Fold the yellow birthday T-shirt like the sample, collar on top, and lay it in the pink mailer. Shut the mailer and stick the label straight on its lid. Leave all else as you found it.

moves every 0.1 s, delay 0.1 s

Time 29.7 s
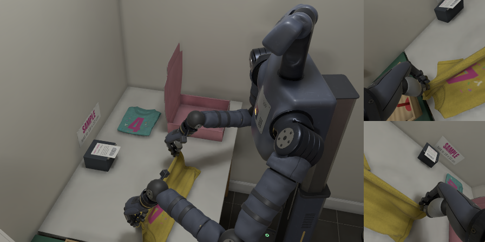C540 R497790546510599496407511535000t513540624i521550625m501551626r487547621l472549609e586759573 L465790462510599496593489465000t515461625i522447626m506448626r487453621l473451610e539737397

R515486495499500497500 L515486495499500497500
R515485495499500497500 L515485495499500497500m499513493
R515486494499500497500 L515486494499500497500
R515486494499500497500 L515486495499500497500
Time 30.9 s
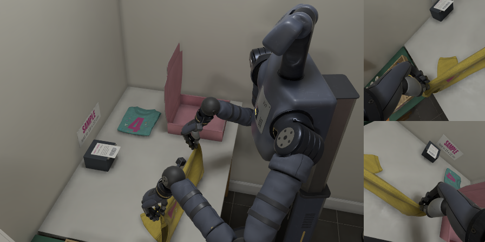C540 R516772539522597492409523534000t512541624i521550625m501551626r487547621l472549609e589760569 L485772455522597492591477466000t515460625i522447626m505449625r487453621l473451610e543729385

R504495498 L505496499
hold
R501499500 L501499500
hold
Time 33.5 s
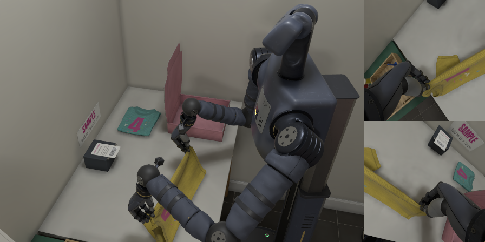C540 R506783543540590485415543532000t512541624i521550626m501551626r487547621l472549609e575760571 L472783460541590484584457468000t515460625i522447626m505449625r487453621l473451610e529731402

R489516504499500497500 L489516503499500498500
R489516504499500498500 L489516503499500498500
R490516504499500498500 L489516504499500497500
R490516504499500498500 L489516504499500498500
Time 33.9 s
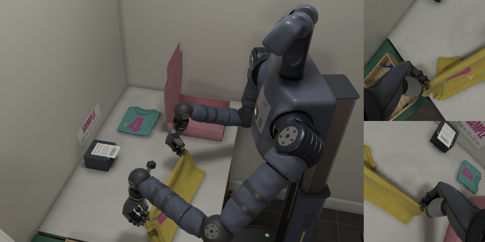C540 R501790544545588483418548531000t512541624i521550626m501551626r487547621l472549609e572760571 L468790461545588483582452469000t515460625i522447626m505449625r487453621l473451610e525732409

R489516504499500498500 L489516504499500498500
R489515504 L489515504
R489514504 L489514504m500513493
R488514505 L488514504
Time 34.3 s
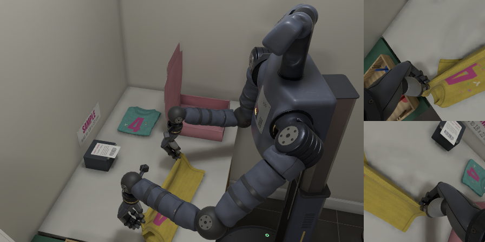C540 R496797546547587482419550530000t512541624i521550626m501551626r487547621l472549609e569760570 L463797463547586482581449469000t515460625i522447626m505449625r487453621l473451610e522732416

R487514505 L488514505t506459476
R487513505 L487513505500500501500t506459476i496527487
R486511505 L486512505
R486511505 L485511505500500501500
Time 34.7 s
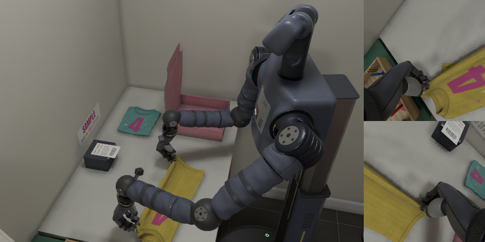C540 R491803548547587482419550530000t512541624i521550626m501551626r487547621l472549609e564759570 L457803465547587482581450470000t514459624i522447626m503451625r487453621l473451610e519731425

R486510506500500501500 L485510506
R486508506 L486508506500500502500
R488507505501500501500 L488506505
R492505503 L492505503
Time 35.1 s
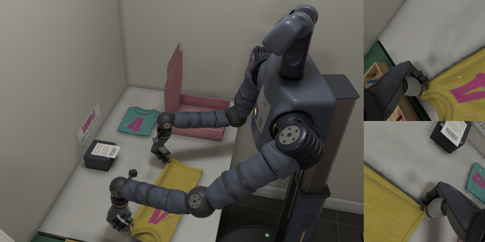C540 R484807551546587482419550530000t512541624i521550626m501551626r487547621l472549609e560758570 L451807468546587482582451469000t514459624i522447626m503451625r487453621l473451610e516729434

R495503501 L495502502
R498500501500500501500
L499500500
hold
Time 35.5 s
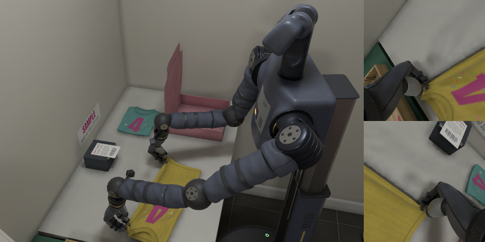C540 R482808551545587483418549530000t512541624i521550626m501551626r487547621l472549609e559758570 L449808468545587483582451469000t514459624i522447626m503451625r487453621l473451610e515728437

R500500500
hold
hold
hold
R495502502501500501500 L495503501501500502500
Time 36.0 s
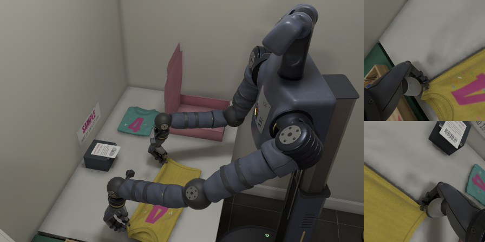C540 R482808551545587483418548530000t512541624i521550626m501551626r487547621l472549609e559758570 L449808468545587482582451469000t514459624i522447626m503451625r487453621l473451610e515728437

R489505504501500503500 L490506503502500503500
R488506504501500504500 L488506505502500504500
R490506504502500505500 L489504505501500505500
R494503503 L494502503
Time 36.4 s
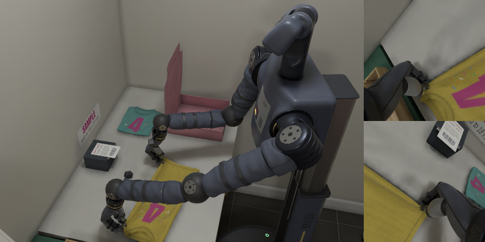C540 R477810553540590485415543531000t512541624i521550626m501551626r487547621l472549609e558758570 L444811470540590485584457468000t514459624i522447626m503451625r487453621l473451610e513726443

L498501500
hold
hold
hold
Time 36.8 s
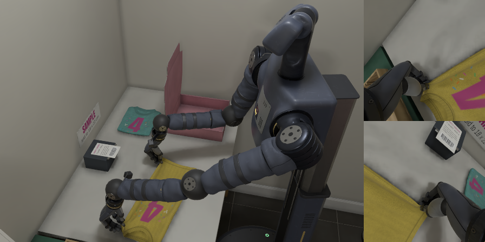C540 R477810553540591485415542532000t512541624i521550626m501551626r487547621l472549609e558757570 L444811470540591485585458468000t514459624i522447626m503451625r487453621l473451610e513725444

hold
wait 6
Rt507533483i498482491m503491495r500504501l500504500 Lt505467483i497520491m502506496r500496501l499496500
Rt504510495i499500498m503504498r500508500l499511501 Lt502491495i498503498m501494500r500489501l498488501
Rt503488500i500513500m502514500r499518500l499517501 Lt501512500i499493498m500483501r500478502l498481500
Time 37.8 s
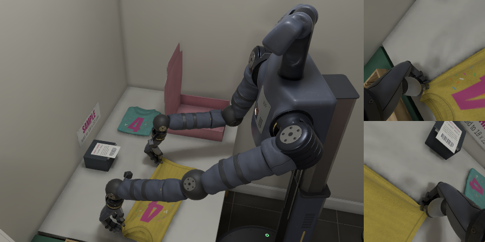C540 R477811554540591485415542532000t512541624i521551626m501552626r487549622l472551609e558757570 L444811470540591485585458468000t514458624i522447627m503450625r487451622l472449610e513725444

Rt503483501i500517500m502513500r500514500l500517500 Lt501517500i499486499m501484500r500485500l500483500
Rt503480501i500517499m501514500r501509500 Lt502520501i500483499m501485500r501492499l501491499
Rt500491501i500508500m501506500r501507500l501506499 Lt500510501i500489500m501494500r500496499l502495499
Rt500498500m500502500r500505500 Lt500502500i500497500m500498500r500497499
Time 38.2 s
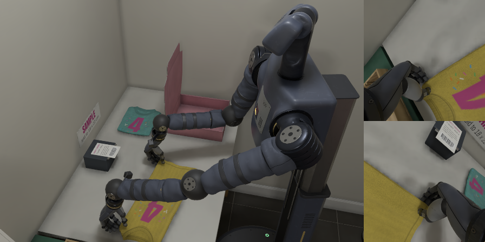C540 R477811554540591485415542532029t516525624i521569625m504568625r488565622l472569610e558757570 L444811470540591485585458468029t515475624i521432625m504431625r488434622l472431610e513725444

Ri500498500 Li500501500m500501500
Li500502500
Ri500499500
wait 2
Rt500499500i500501500m500501500r500501500l501501500 L500499500501500500500t500502500i500498500m500498500r500498500l500498500
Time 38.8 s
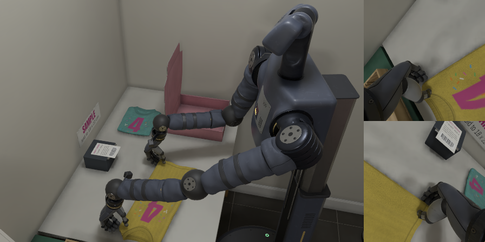C540 R477811554540591485415542532029t515525624i521568625m504568625r487569622l472571609e558757570 L444811470540591485585458468028t515475624i521432625m504431625r487431621l473429609e513725444

R499495500500500501500t500496500i500505500m500505500r500505500l501505500 L499494501501500501500t500505500i500495500m500495500r500495500l500495500
R498488501501500502500l500505500 L497488501501500502500
R496477502502500505500 L495478501502500505500
R494470502502499507500 L495470502502499507500
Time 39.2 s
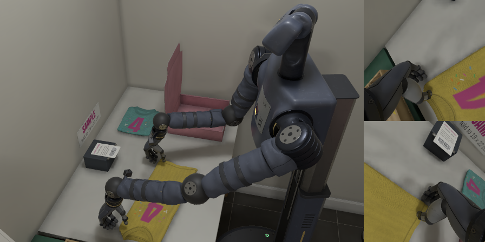C540 R476805554536592487413538532037t515521624i521573625m504573625r487574622l472575609e558757571 L442806471536592486586462467038t515479624i521427625m504427625r487427621l473425609e514727437

R493472500501493507500t500499500 L500471501502497507500
R493478498501487506500 L506478500502494505500e507504470
R493482496500484505500 L512483499501492504500e509505472
R493484494500483504500 L515485499501492504500
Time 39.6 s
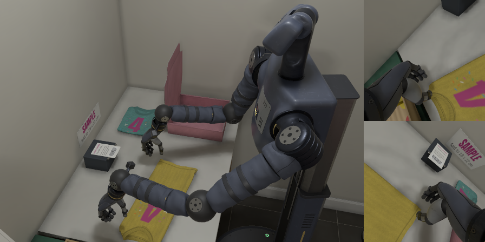C540 R472795553529596493406529518038t515520624i521573625m504573625r487574622l472576609e558756575 L444795471528596491592470474038t515480624i521427625m504427625r487426621l473424609e518729424

R494486494500483505500 L519487498501492504500
R495488492499483505500 L523487498501492504500
R495490491499483505500 L525489499501492505500
R495491491500483505500 L526491499501492505500
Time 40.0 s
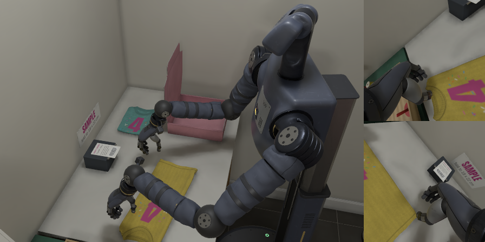C540 R470790550523597499403522492038t515520624i521573625m504573625r487574622l472576609e556754579 L453790470522598495596478485038t515480624i521427625m504427625r487426621l473424609e525734413

R496493491500483505500 L526494499501492504500
R496495491500483504500 L525495499501492504500
R496496490499483504500 L524497500501492504500
R496498491499483504500 L522498500501492503500
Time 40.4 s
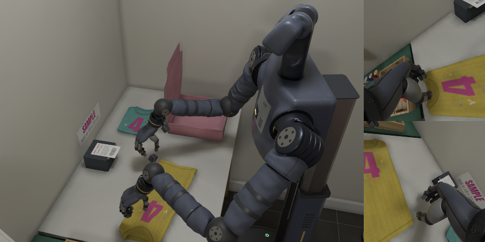C540 R467787546515599504407516467038t515520624i521573625m504573625r487574622l472576609e554753582 L464787470515599499599485497038t515480624i521427625m504427625r487426621l473424609e533738407

R497500490498483503500 L521500502500491503500
R496500490497483502500 L521500503500491503500
R495500490496483501500 L522501505501490503500e511508500
R495500488497483501500 L522501507501490503500
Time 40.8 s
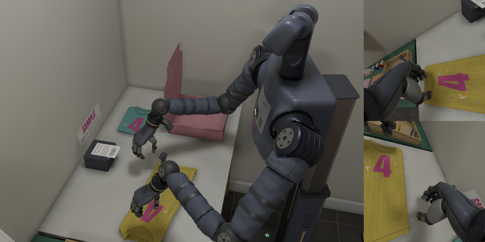C540 R465787542511599504418511443038t515520624i521573625m504573625r487574622l472576609e551751584 L473787471510599502599490511038t515480624i521427625m504427625r487426621l473424609e539742406

R496501487497483501500 L522501509500490502500
R496501486496483501500 L523501510500490502500
R496501486497483501500 L522502511501490503500
R497501485497483501500 L521502512501490503500
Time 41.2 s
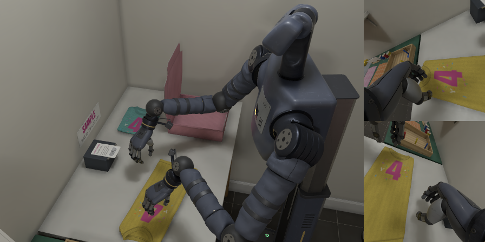C540 R463788536509600502436507424038t515520624i521573625m504573625r487574622l472576609e546749583 L482788476505600504596494526038t515480624i521427625m504427625r487426621l473424609e544747409

R497501484497483501500 L519502513500490502500
R498502483497483500500 L518502514500490502500
R498503483497483500500 L516503515500490503500
R499503482496483501500 L514504516500490503500
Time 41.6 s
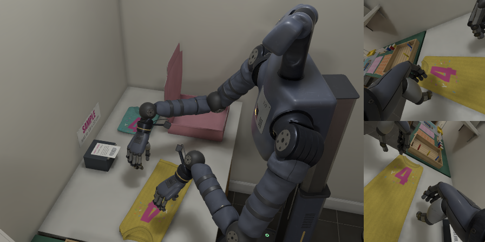C540 R462789529508600500458503409038t515520624i521573625m504573625r487574622l472576609e539747580 L490789482500600505591498541038t515480624i521427625m504426625r487426621l473424609e548752417

R500503482497483501500 L510504516501490503500e503506520
R501505481498483500500 L508505516501490502500
R502510478499483500500 L505510518500488501500
R505516476499483499500 L504516521500488501500
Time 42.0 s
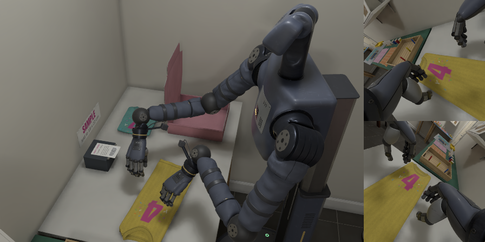C540 R463791520507600499483500401038t515520624i521573625m504573625r487574622l472576609e533745574 L494792489496600506583500556038t515480624i521427625m504426625r487426621l473424609e550755427

R507518478500484499500 L503518522501489501500
R507517481500487499500 L503518520501490500500
R505512485500491500500 L501513515501493500500
R504508490500494500500 L500508509500496500500
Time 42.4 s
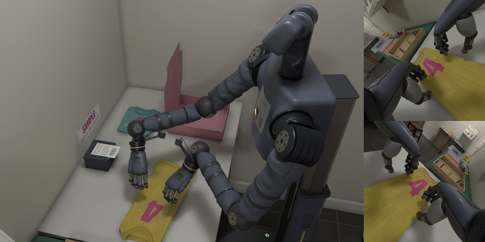C540 R465799511509600500503500400038t515520624i521573625m504573625r487574622l472576609e528744566 L495799498494600506574500567038t515480624i521427625m504426625r487426621l473424609e552757439

hold
L501501501
hold
R500500500
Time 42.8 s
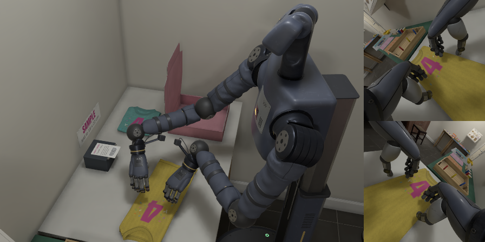C540 R466799510509600500505500400038t515520624i521573625m504573625r487574622l472576609e528743565 L495800499494600506573500568038t515480624i521427625m504426625r487426621l473424609e552757441

hold
R500503500 L499503500
R500507499 L499507500
R499513499 L499512500
R499518500 L499517499
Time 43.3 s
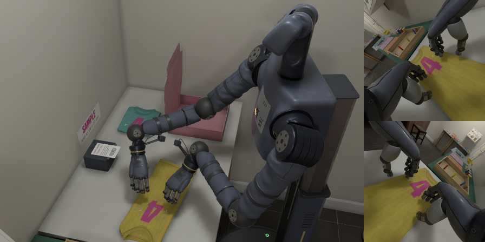C540 R466802510509600500505500400038t515520624i521573625m504573625r487574622l472576609e528744564 L494802499494600506573500568038t515480624i521427625m504426625r487426621l473424609e552757441

R499520500 L499520499e500500499
R499519499 L499520499
R499514499 L499514499
R500509500 L500508500
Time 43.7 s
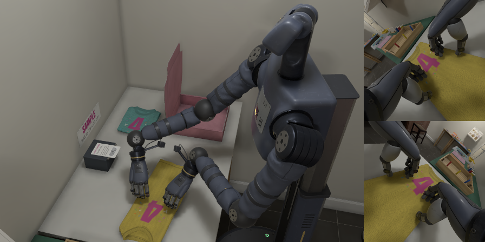C540 R465810510509600500505500400038t515520624i521573625m504573625r487574622l472576609e527743561 L494810498494600506573500568038t515480624i521427625m504426625r487426621l473424609e553757441

L500504500
hold
hold
hold
